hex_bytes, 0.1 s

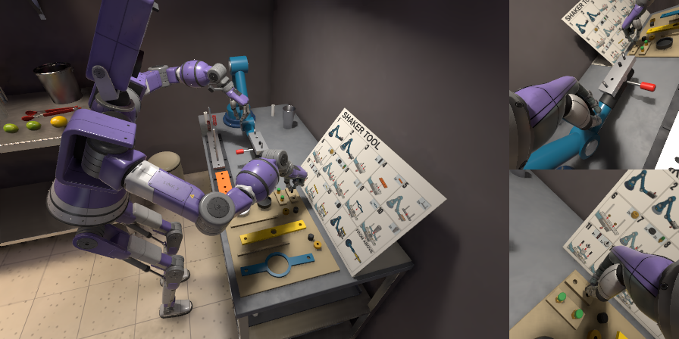R 147 727 730, 0 100 0, 87 0 49, 0, tips 15 36 124, 16 56 125, 6 44 66, -10 41 57. L -75 614 1088, -1 100 1, -96 -2 27, 4, tips 15 -37 125, 24 -57 125, 6 -57 125, -10 -40 66. Base. Camera 796, -1 65 76, 100 1 0

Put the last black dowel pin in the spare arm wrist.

8E180C74A800800800FFF8008008008008008008018027E3800800800800800800800800800F3C800800800800800800800800800800800800800800800
